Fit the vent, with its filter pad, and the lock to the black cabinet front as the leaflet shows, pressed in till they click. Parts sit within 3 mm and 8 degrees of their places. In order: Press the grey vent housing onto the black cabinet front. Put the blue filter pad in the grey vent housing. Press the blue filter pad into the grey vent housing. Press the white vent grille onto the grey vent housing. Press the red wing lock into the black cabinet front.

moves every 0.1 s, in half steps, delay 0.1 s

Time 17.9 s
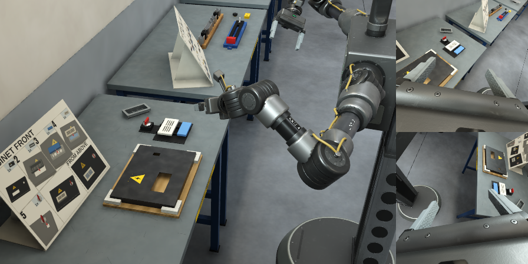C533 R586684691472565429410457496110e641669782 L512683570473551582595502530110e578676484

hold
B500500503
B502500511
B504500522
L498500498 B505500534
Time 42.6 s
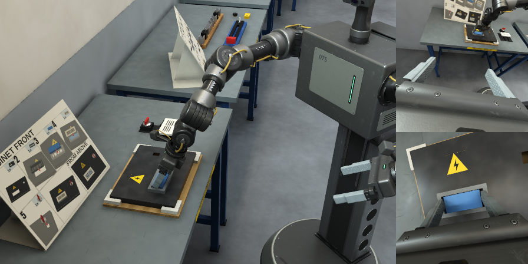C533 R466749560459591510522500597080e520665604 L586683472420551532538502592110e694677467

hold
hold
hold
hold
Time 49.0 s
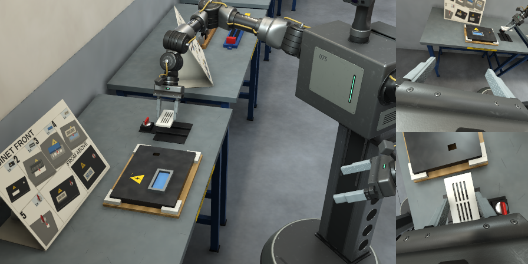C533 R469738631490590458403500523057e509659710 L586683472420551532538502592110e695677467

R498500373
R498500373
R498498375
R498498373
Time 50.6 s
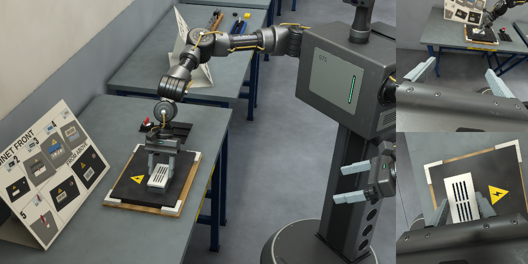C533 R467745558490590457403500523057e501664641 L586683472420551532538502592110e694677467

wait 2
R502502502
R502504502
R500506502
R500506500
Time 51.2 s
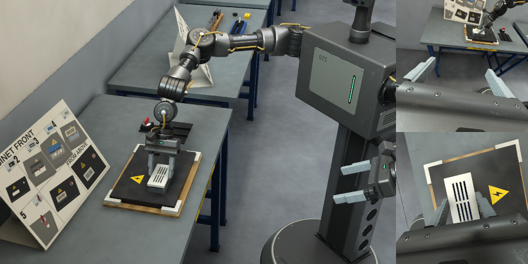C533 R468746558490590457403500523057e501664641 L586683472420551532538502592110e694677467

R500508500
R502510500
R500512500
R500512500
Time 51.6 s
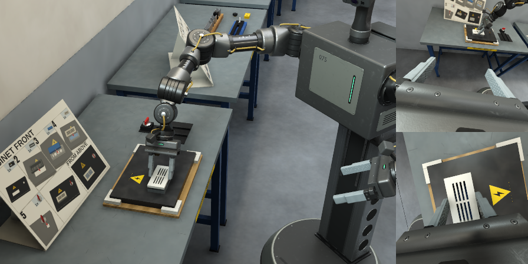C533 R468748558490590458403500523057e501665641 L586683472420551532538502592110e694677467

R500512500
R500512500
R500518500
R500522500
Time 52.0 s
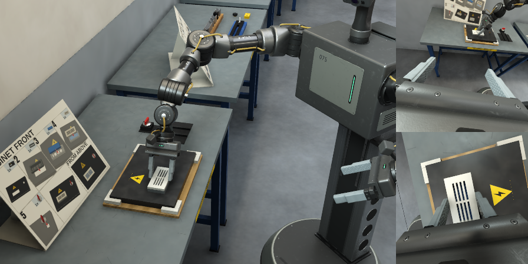C533 R468748558490590457403500523057e501666641 L586683473420551532538502592110e694677467

R500528500
R500532500
R500536500
R498504500
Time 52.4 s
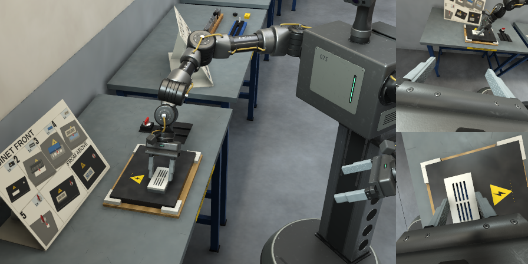C533 R468749558490590457403500523057e501667641 L587683473420551532539503592110e694677467

hold
hold
hold
hold
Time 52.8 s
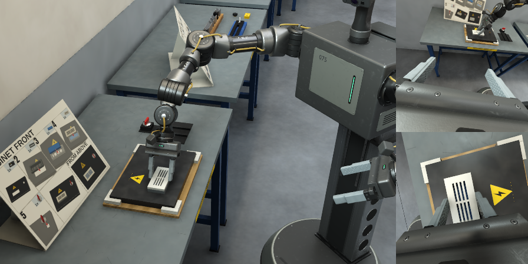C533 R468749558490590457403500523057e501666641 L586683472420551532539502592110e694677467

hold
R500500500
R500498500
hold
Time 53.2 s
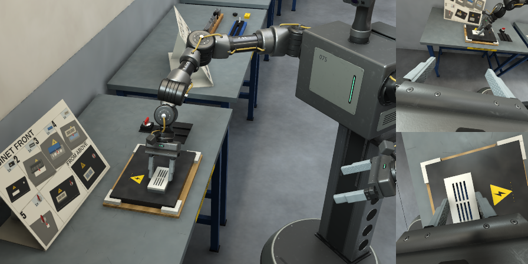C533 R468749558490590457403500523057e501666641 L586683472420551532538502592110e694677467

hold
R500498500502500498515
R500500500
hold
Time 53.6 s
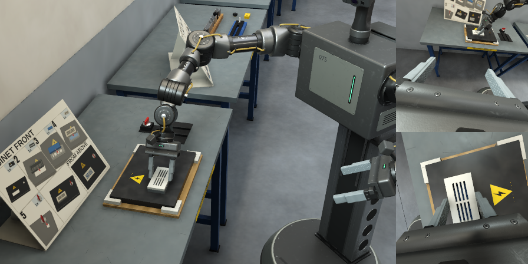C533 R468749558490590457403500523062e501666641 L586683472420551532538502592110e694677467

hold
R502500500500500500500
hold
hold
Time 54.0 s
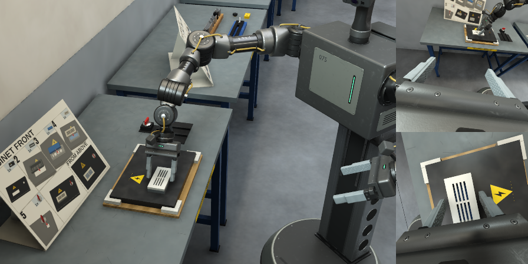C533 R468749558490590458403500523072e501666641 L586683472420551532538502592110e694677467

hold
hold
R500486500
R499472504500500500477
R495452522
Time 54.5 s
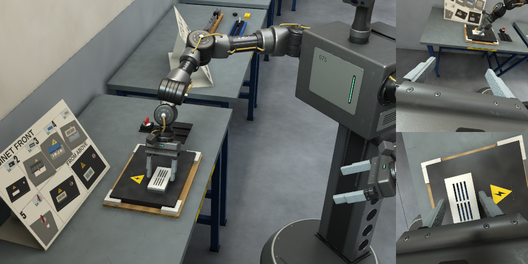C533 R468746558490590458403500523072e501664641 L586683472420551532538502592110e694677467

R490446547500500500472
R481460580
R475482607
R472498623
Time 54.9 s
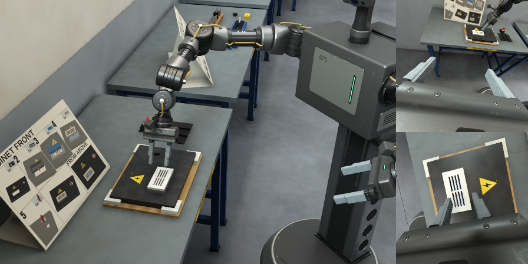C533 R465739571490590458403500523044e499659654 L586683472420551532539502592110e694677467

R472500625
R472500623
R475500619
R473500621
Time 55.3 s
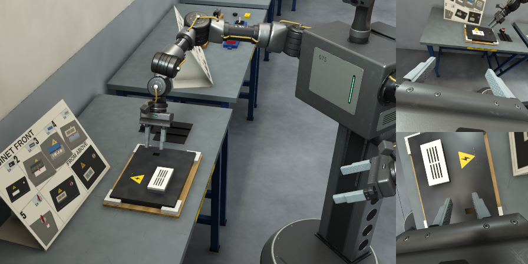C533 R459739595490590457403500523044e498659675 L586683472420551532539502592110e694677467

R472500623e516492589
R472500623
R473500621500498500500
R475500621
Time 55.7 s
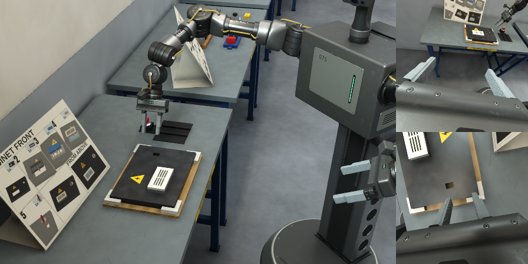C533 R454739618490590457403500522044e502658692 L586683472420551532539502592110e694677467

R473500621
R473500619
R473504617
R478510604
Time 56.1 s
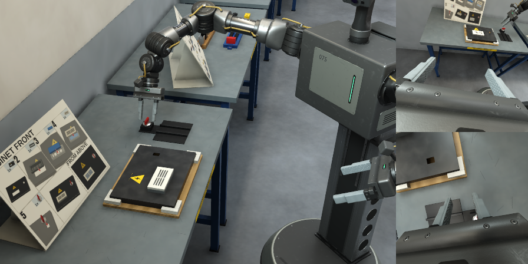C533 R448739642490590457402500522044e506659704 L586683472420551532538502592110e694677467

R480512584
R488514557
R493514533
R497508514
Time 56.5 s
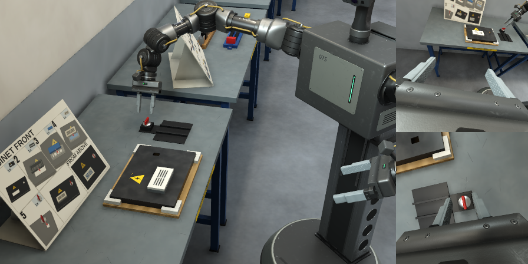C533 R446742654491590457402500522044e508661708 L586683472420551532538502592110e694677467

hold
R500500500
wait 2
R502512500500500500478
R506522499
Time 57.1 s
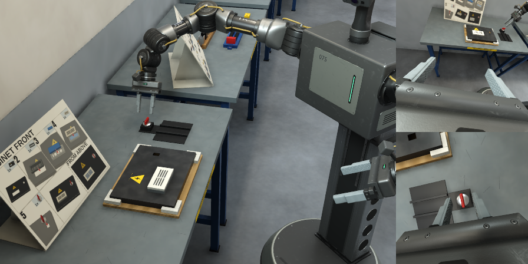C533 R445742655490590457402500522044e508661709 L586683472420551532538502592110e694677467

R508534502
R504536501
R504538501
R500530498
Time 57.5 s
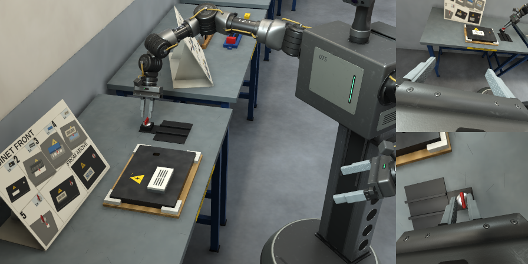C533 R446749655491590457402500522022e508664709 L586683472420551532538502592110e694677467

R500522500
R500512500
hold
R500502500
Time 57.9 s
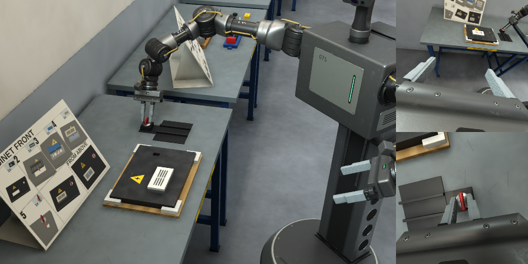C533 R447753655491590457402500522022e508666708 L586683472420551532538502592110e694677467

hold
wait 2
R500500500500500500478
hold
hold
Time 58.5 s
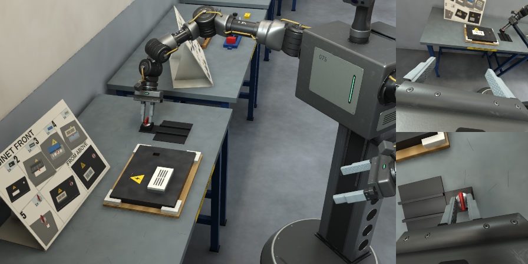C533 R446753655491590457402500522009e507666708 L586683472420551532538502592110e694677467

hold
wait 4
R500486500
R500468500
R500442498500502502500
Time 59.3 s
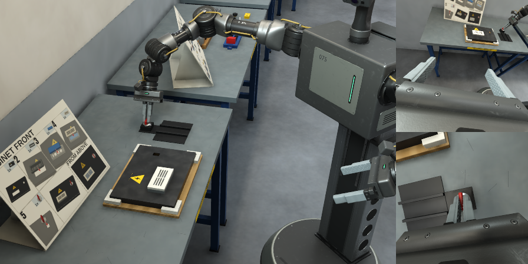C533 R446751655490590457402500522007e508665709 L586683472420551532538502592110e694677467

R504426493500506500500
R506426479500518500500e511464515
R508440461500530500500e508474510
R510464451500540500500e504484503
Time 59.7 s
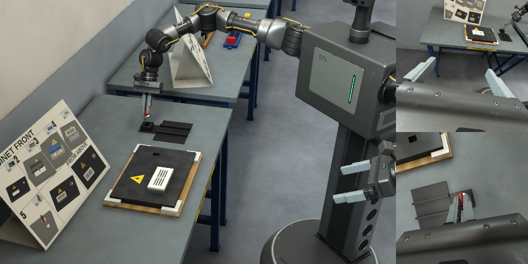C533 R447739652487590458404500529007e510659711 L586683472420551532538502592110e694677467

R509482447500542500500
R509496447498544500500
R509500449498544500500
R511500449500544500500
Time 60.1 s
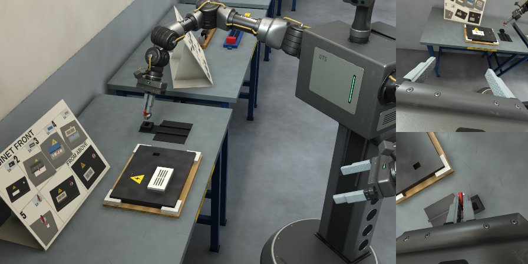C533 R449735642476590463416500555007e509659709 L586683472420551532538502592110e695677467

R511498449500542500500
R513500448500542500500
R511500449500542500500
R511498449500544500500
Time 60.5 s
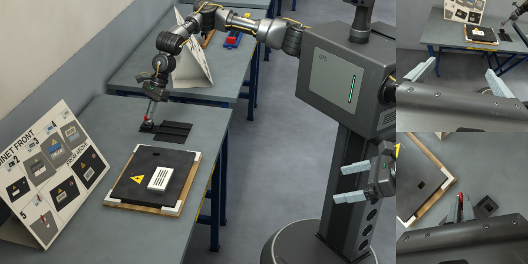C533 R451735632466590471435500576007e505658701 L586683472420551532538502592110e695677467

R513498450500544500500
R513500450500544500500e479484426
R513500450500544500500
R513500450500544500500
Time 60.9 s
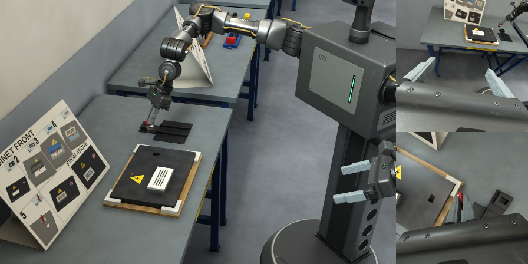C533 R453735623460590482460500592007e501655688 L586683472420551532538502592110e694677467

R515500450500544500500
R515504450500542500500
R515506450500544500500
R515512448500542500500e497488395
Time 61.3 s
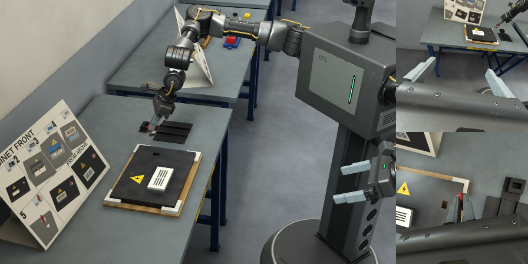C533 R456736613456590494488500599007e499655671 L586683472420551532538502592110e694677467

R515520446500542500500e503488388
R515526450502538500500e508492393
R513530458500532500500e510502406
R510528470500522500500
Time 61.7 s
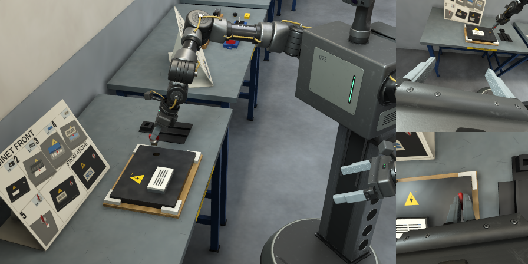C533 R459740603456590507514500599007e500653651 L586683472420551532538502592110e694677467

R506524481500512500500
R504514493500506500500
hold
R500498500
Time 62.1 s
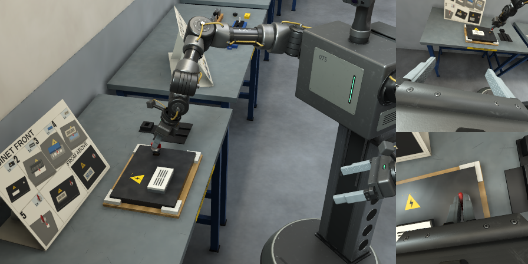C533 R460744600457590510523500597007e501655645 L586683472420551532538502592110e694677467

hold
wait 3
R500502500
R500506500
R500510500
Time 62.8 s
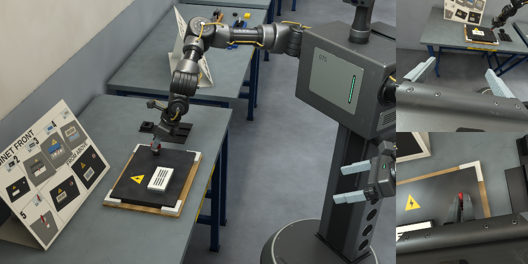C533 R460744600457590510523500597007e501655645 L586683472420551532538502592110e694677467

R500512500
R500512500
R500512500
R500512500
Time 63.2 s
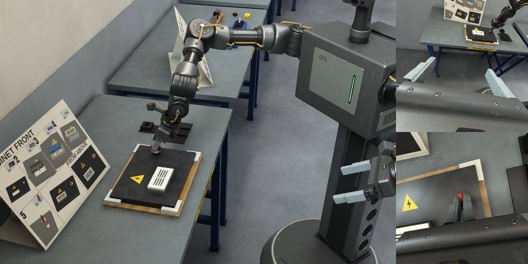C533 R460747600457590510523500597007e500657645 L586683472420551532538502592110e694677467

R500512500
R500512500
R500512500
R502514500
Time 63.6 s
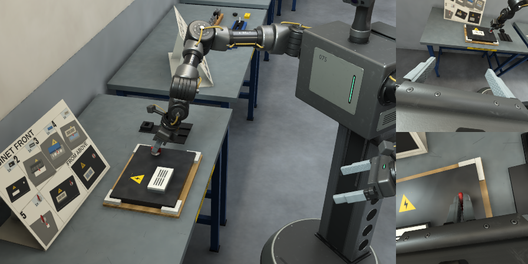C533 R460749600457590510523500597007e500659645 L586683472420551532538502592110e694677467

R500514500
R500518500
R500522500498500498500
R500526500
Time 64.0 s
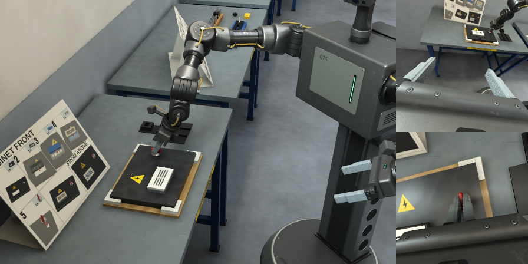C533 R460750600456589510523500597007e500659645 L586683473420551532538502592110e694677467

R500530500
R500534500
R498502500500500498500
hold
